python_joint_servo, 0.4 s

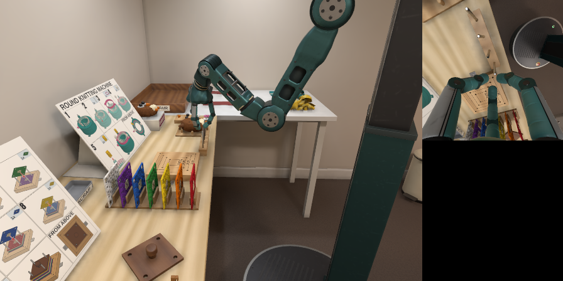R joints -12 16 117 -22 -98 -154, 481 44 132, 0 0 -100, -92 40 0, 18, tips 0 -17 152, 15 9 152, -15 9 152. Torso joints 695. Base. Camera -50 853 503, 47 -78 -41, -86 -51 -1
arm.servo_j([-0.213, 0.281, 2.034, -0.391, -1.708, -2.694])
arm.gripper.move(0.018)
arm.move_thumb(0.000, -0.017, 0.152)
arm.move_index(0.015, 0.009, 0.152)
arm.move_middle(-0.015, 0.009, 0.152)
torso.move(0.695)
base.move(0.000, 0.000, 0.000)

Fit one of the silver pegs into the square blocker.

arm.servo_j([-0.193, 0.202, 1.987, -0.372, -1.579, -2.661])
arm.gripper.move(0.009)
arm.move_thumb(0.000, -0.013, 0.152)
arm.move_index(0.011, 0.007, 0.152)
arm.move_middle(-0.011, 0.007, 0.152)
